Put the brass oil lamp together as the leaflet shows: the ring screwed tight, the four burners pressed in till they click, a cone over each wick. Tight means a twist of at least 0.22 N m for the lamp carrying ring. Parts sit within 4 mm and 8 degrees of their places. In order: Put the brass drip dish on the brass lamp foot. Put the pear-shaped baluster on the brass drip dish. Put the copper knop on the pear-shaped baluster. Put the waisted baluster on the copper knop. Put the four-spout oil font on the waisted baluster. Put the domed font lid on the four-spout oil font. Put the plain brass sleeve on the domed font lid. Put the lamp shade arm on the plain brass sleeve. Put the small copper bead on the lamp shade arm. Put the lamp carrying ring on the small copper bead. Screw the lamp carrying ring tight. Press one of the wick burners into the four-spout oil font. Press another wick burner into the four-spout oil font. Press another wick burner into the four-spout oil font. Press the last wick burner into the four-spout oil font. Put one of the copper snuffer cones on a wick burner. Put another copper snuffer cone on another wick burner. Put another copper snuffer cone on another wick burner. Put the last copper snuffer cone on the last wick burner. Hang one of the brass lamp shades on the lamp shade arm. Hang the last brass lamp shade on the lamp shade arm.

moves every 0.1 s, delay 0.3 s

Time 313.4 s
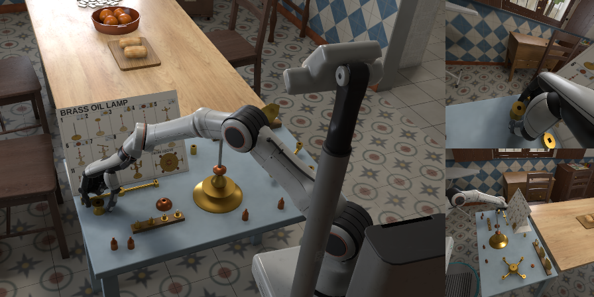C538 R412796553492595470403500525029t521532676i521602678m509562606r486557594l470556585e524687515

Rt500506500i501495500
Rt500501499i500497499m500500499r500500499l500500499
Rt501506498i501492497m500500496r500500496l500500497
Rt502512496i502486495m500499495l501500496
R501496500t501513496m500500495r500500496l501501496
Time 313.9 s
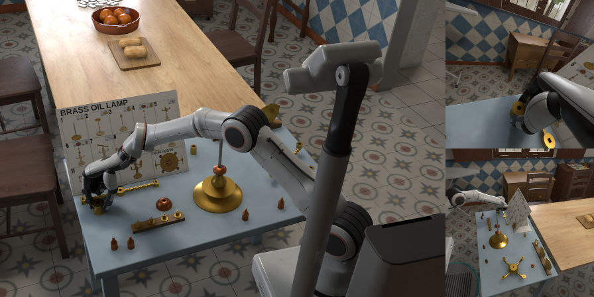C538 R412796553492595470403500525010t521543677i522588679m509562606r486557594l470556585e524687515

R502487500t501514496i502486496m500500495r500500496l501501496
R504475500m500500495r500500496l501501496
R514465502t502513497m500500496r500501496l501501497
R525458505m500500496r499501496l500501497
R534457508m500500496r499501496l500501497
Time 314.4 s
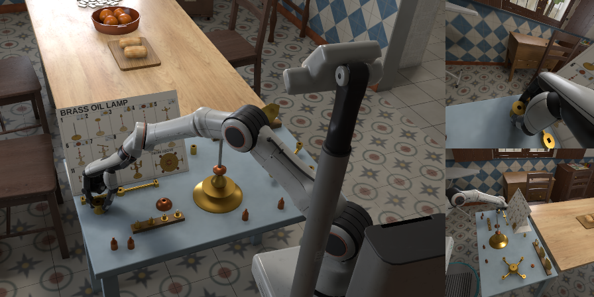C538 R413794553492595470403500525008t521545676i522586678m509562599r486557588l470556580e525686514

R538460507m500500496r499501496l500501497
R540461508m500501496l500501497
R540461508
R541462509m499502498r500502498l500501499
R541462509
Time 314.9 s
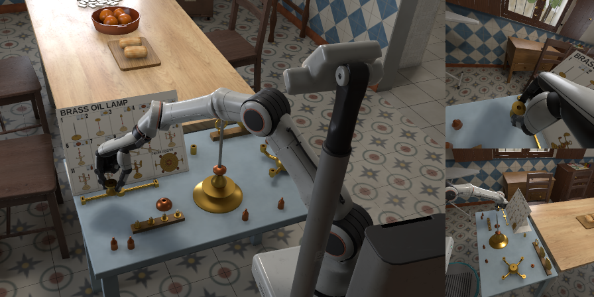C538 R426774556491595471403498526008t521544676i522586678m510562592r486558582l469558574e537670511

R542462509
R542463508
R541463508
R541462509
R541462510
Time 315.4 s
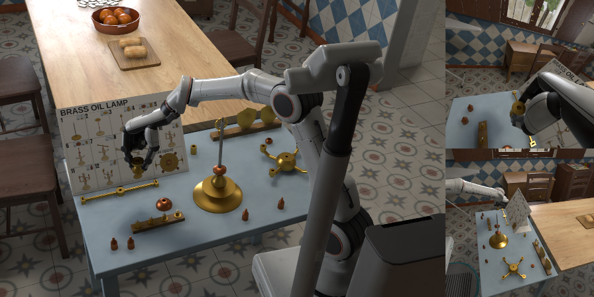C538 R448754560491595471403498526009t521544676i522586678m509564589r486560580l469560572e554656505

R542462510
R542462509
R541462509
R540462509
R539464509
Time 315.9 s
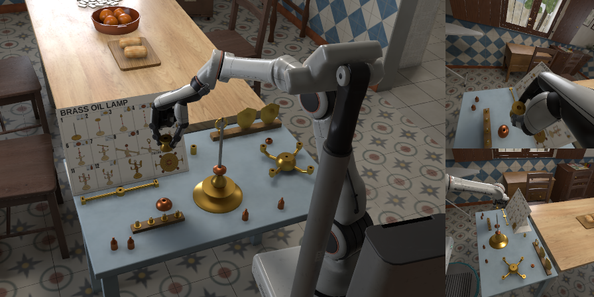C538 R471734564491595471403498526009t521544676i522586678m509564589r486560580l469560572e567648497

R537466508
R531471507
R523479505
R514490503
R506496501
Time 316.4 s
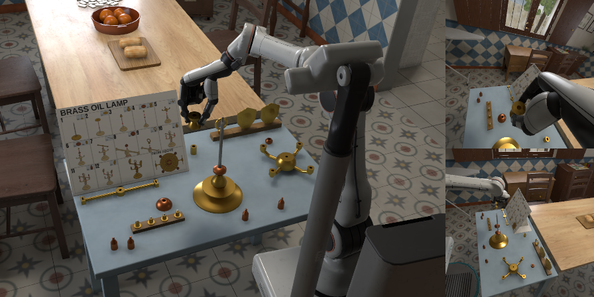C538 R492715568491595471403498526009t521544676i522586678m509564589r486560580l469560572e576645491

hold
hold
hold
hold
hold
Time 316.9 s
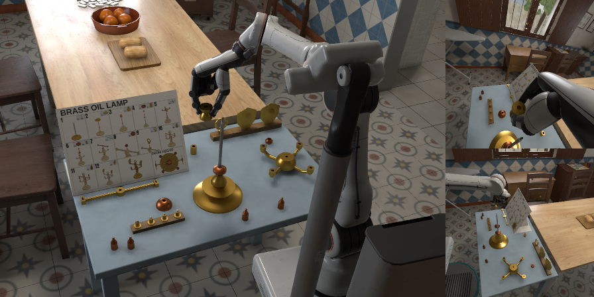C538 R498709570492595471403500525009t521544676i522586678m509564589r486560580l469560572e578644491

hold
R510499504499500501500
R520500509
R526501513498501501500
R526501513
R522503511498500501500
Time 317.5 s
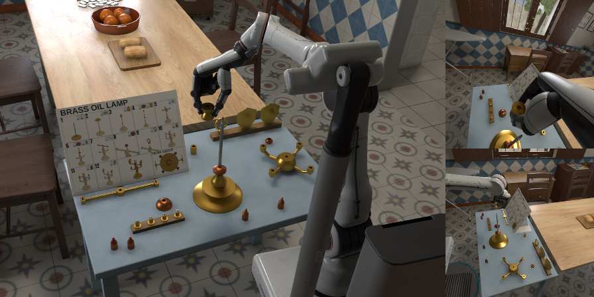C538 R501710571492595470403499525009t521544676i522586678m509564589r486560580l469560572e578644491

R515505506
R508504502
R502500500
hold
hold
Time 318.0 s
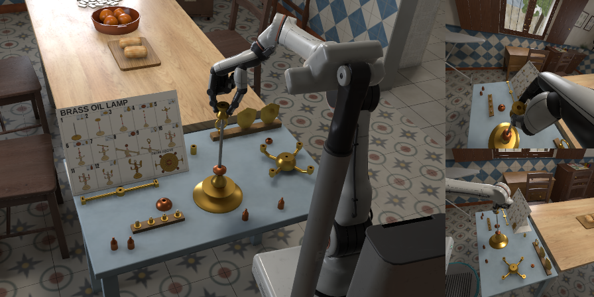C538 R512712576489594467403498526009t521544676i522586678m509564589r486560580l469560572e580645494

hold
R501501499
R501503499
R501504499
R501504499
R501504499
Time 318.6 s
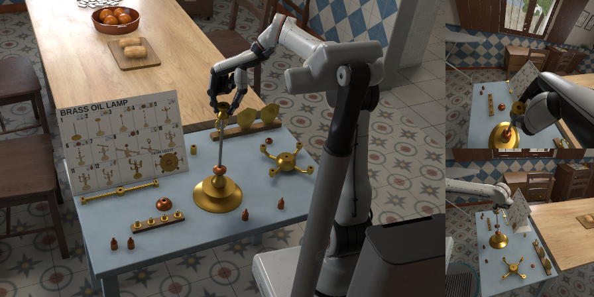C538 R512712576490594467403499526009t521544676i522586678m509564589r486560580l469560572e580645495

R501503499
R501503499
R502504499
R502504499
R501503500
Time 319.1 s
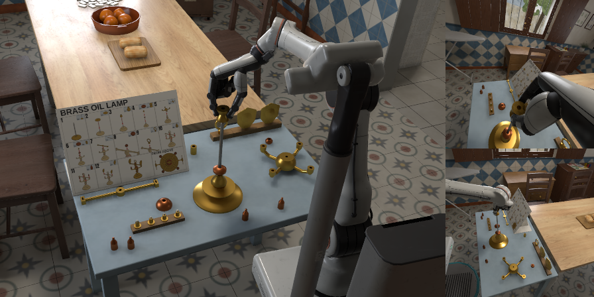C538 R512715576490594467403499526009t521544676i522586678m509564589r486560580l469560572e580645495

R501503499
R501504499
R501504499
R501503499t503513497i502487496r500501499
R501501499
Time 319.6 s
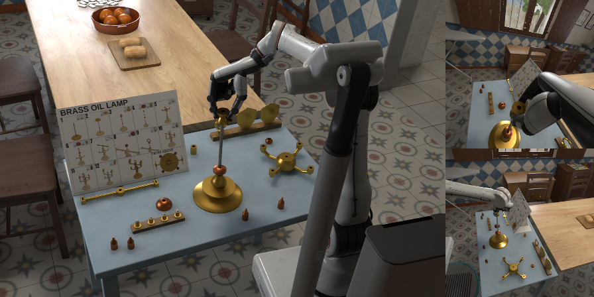C538 R512718576490594467403499526009t521544676i522586678m509564589r486560580l469560572e580645496

hold
hold
R502509499
R502520499
R501532499
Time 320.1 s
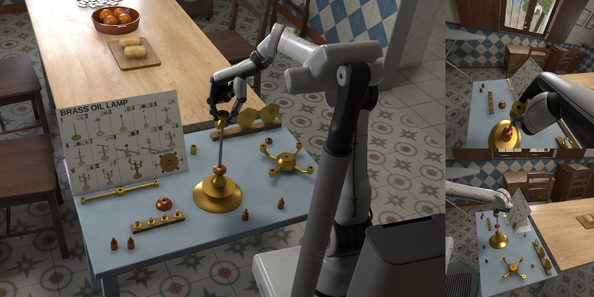C538 R512720576490594467403498526009t522545676i522586678m509564589r486561579l469560572e580645496

R501539499500500499500
R502543498
R502545498
R502543499
R502544498
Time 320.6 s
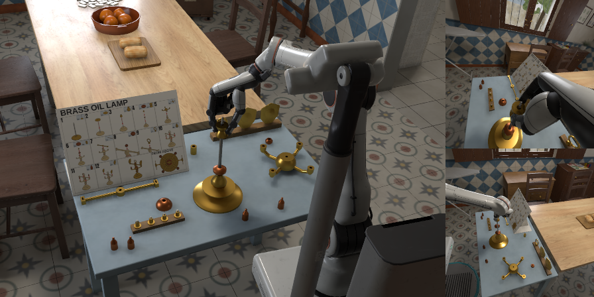C538 R512733576490594467403499525009t522545676i522586678m509564589r486561579l469560572e579647499

R502538498
R502530498
R502521498
R502513498
R502508498
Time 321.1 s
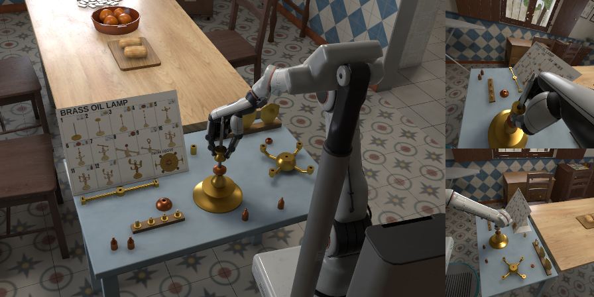C538 R512756576491594466403499525009t522545676i522586678m509564589r486561579l469560572e577650507

R502505499
hold
hold
hold
Rt501510497i501489497
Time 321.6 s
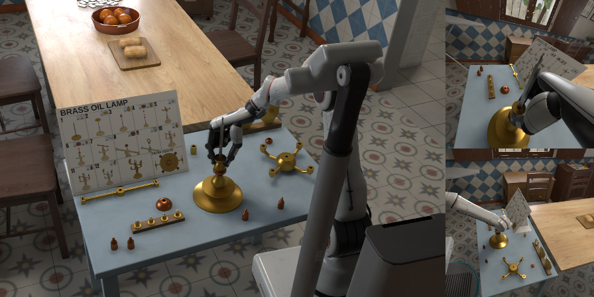C538 R512764576490594467403499526009t522545676i522586678m509564589r486561579l469560572e576652509

Rt500503499i500496499
R502499499t500499500i500501500
R502497501t500499500i500501500
R503491507t500498500i500501500
R506483513t501498500i500501500
R513479520t501495500i500506500m500499502r500499502l500499502
R520481525500499500500t500489500i500512499m500501505l500500504
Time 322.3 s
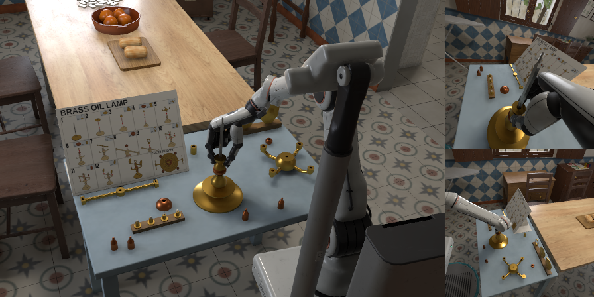C538 R512763577490594467403499526012t521543676i522589678m509564589r486561579l469560572e576652509

R531487529499498500500t499485500i499517499m500500507r500497509l500498505
R540494531499497500500t499483500i499517500m500498511r500498506l501497508
R544501531499497500500t500483500i500516500m500497510
R544504530499497500500t500483500i500515500m500499507r500500503l501500502
R543507528500497499500t500489500i500510500m500500503l501500502
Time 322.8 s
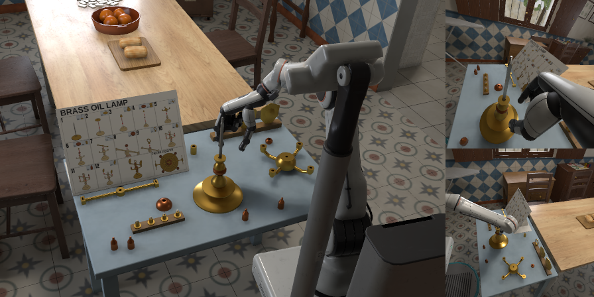C538 R524755590491594467403499524035t521529676i521606678m509564596r486558585l468558577e579654514

R543510528500497499500r500500503l501500502
R542513528500497499500m500500501r500500503
R543515529500497499500r500500503l500499502
R540516527501497499500r500500503
R541519528501497499500
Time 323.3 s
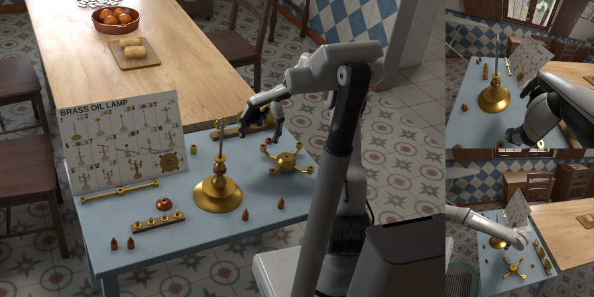C538 R548758606493594466402499519062t521510676i521623678m509562605r486558590l470556583e586663528

R537522528501497499500
R534526526500496499500
R526529518500496499500
R517530509
R509524501501499499500
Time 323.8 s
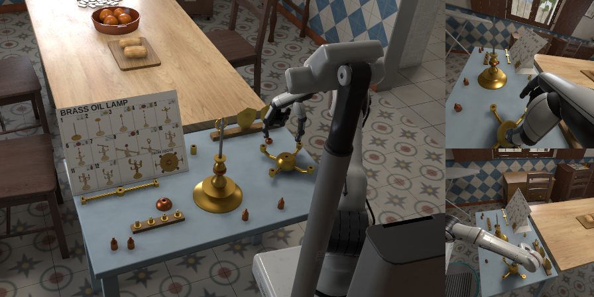C538 R570768621495594466401500513062t521509676i521623678m509562605r486557594l469555585e595681543

R502515497
R499506497
hold
R500499499
hold
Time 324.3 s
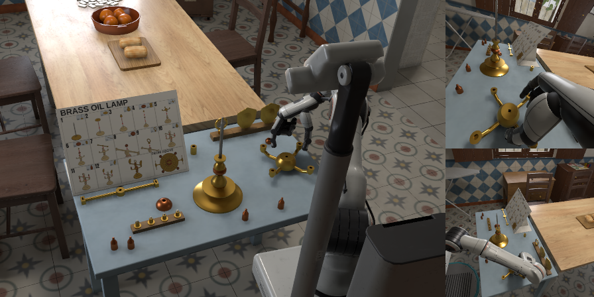C538 R577781624497594466401500510062t521509676i521623678m509562605r486557594l469555585e599694549

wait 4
R499499499
hold
hold
hold
R498509495
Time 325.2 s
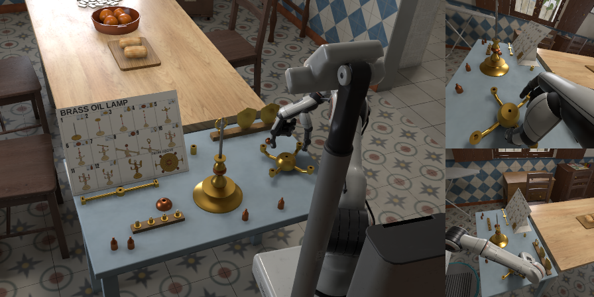C538 R577781624497594466401500510062t521509676i521623678m509562605r486557594l469555585e598693549

R497521491
R496527489500499501500
R497525489
R499519491
R500512494
R500505497
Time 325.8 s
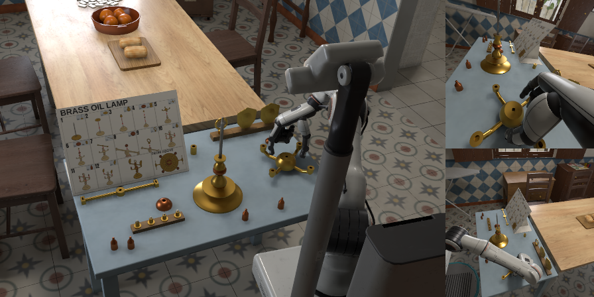C538 R576789621497594466400500509062t521509676i521623678m509562605r486557594l469555585e598693549

hold
hold
hold
hold
Rt500507500i500494500
Rt500512500i500489500
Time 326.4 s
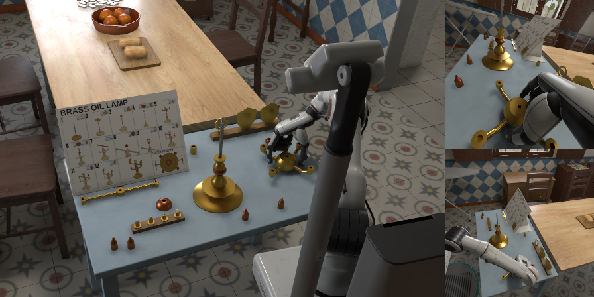C538 R575795619496594466400500509062t521509676i521623678m509562605r486557594l469555585e598694550

Rt500512500i500488500
Rt500511500i500488500
Rt501504500i501497500l501500499
Rt501513499i502488499m500500496r500500496l501501497
Rt502523497i503478497l501501496
Rt501525496i502476496m500500495r500500496l501501496
R499493499t501527496i502474496m500500495r500500496l501501496
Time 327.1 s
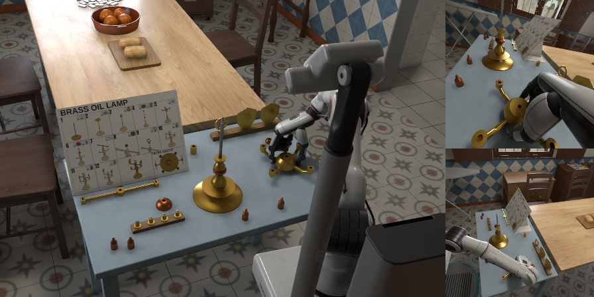C538 R575795619497594466400500509048t521518677i521613678m509562605r486557594l470555585e598694550

R499483499r499500496
R496469498500501500500t503527496m500500496r499501496l500501497
R491455497m500500496r500501496l500501497
R485449495
R481449492m500500496r500501496l500501497
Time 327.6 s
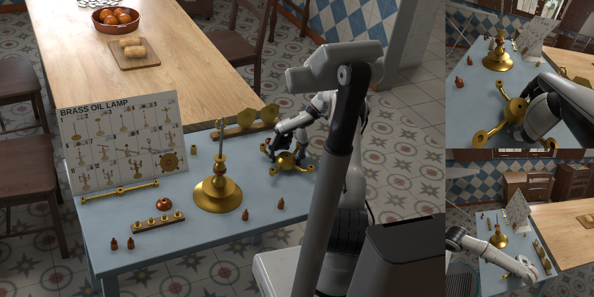C538 R575793619497594466400500509046t520519676i521612678m509562598r486557587l470557578e598692549

R478450490m500500496l500501497
R479451490500498500500
R479449489499496500500m500502498r499502498
R480450488499495500500
R480450488499495500500
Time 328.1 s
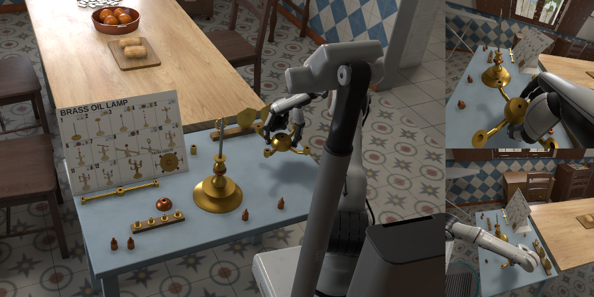C538 R567769616497594467401500510046t521519677i521612678m509562591r486559581l469559573e594678541

R480449487499494501500
R480450486499493500500
R479452486499493500500
R476452485499493500500
R473455484499493500500
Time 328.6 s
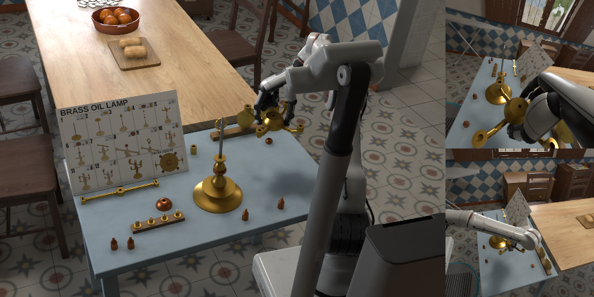C538 R556742610499594467400500501047t521520677i521612678m509564589r486560580l469559573e588668533

R468460483499494500500
R463466482499495500500
R458472481499496500500
R456478481499497501500
R457483481499498501500
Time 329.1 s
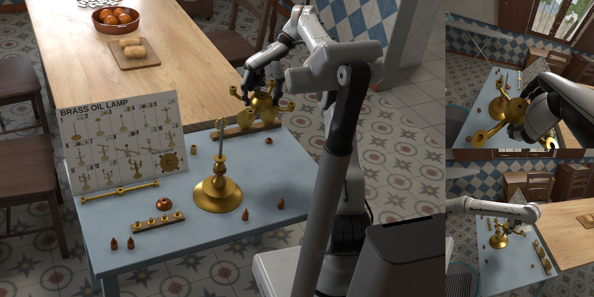C538 R541718602504594467401500489047t521519677i521612678m509564589r486560580l469559572e581665529

R462490484
R470495488
R482499493
R492500496
hold
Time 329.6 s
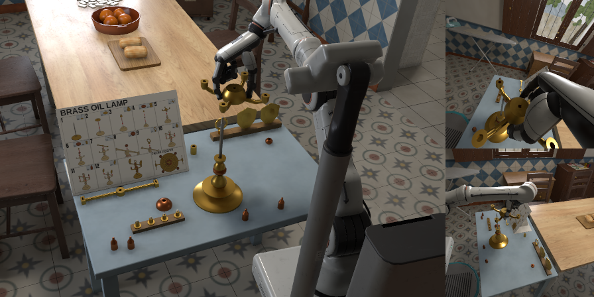C538 R518709593506594466401501483047t521520677i521612678m509564589r486560580l469559572e572663526

hold
hold
hold
hold
hold
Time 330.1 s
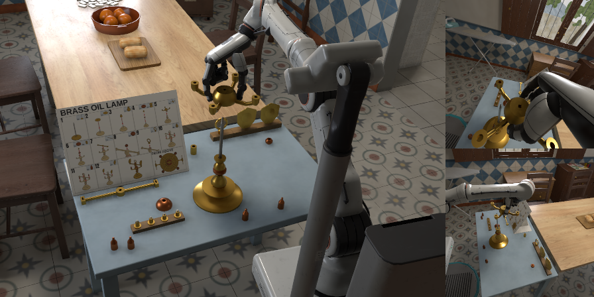C538 R513709591506594466401500483047t521520677i521612678m509564589r486560580l469559572e570663525

hold
hold
hold
R502497499
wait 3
R502498489
R502498478
R501497471501500501500
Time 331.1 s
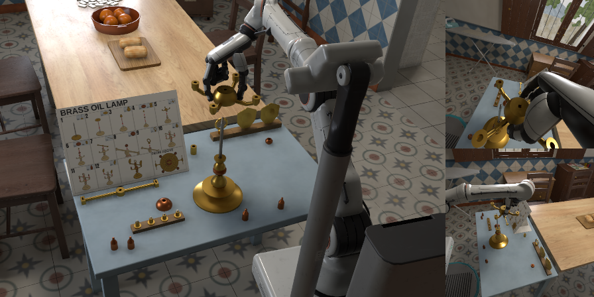C538 R513709591505594466401500483047t521520677i521612678m509564589r486560580l469559572e571663525

R501498471
R502500476
R502502484
R501501492
hold
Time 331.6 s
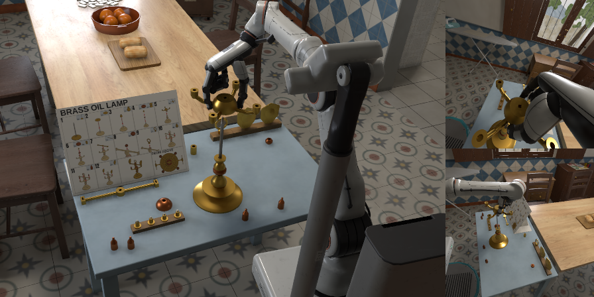C538 R513710579505594467401499483047t521520677i521612678m509564589r486560580l469559572e573654514

hold
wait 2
R501499499
R501501499
R501502499
R501503499
